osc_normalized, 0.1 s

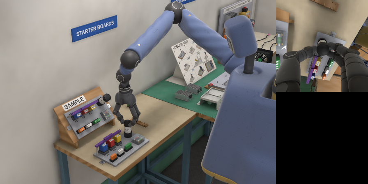R 614 115 101, -4 -1 -100, -98 -19 4, 29, tips 0 -26 175, 15 26 177, -15 26 177. Camera -343 1392 1069, 51 -74 -45, -83 -56 -1

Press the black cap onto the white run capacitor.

[0.001, 0.000, -0.015, 0.000, 0.000, 0.000, 0.82, 0.000, 0.000, 0.000, 0.000, 0.000, 0.000, 0.000, 0.000, 0.000]
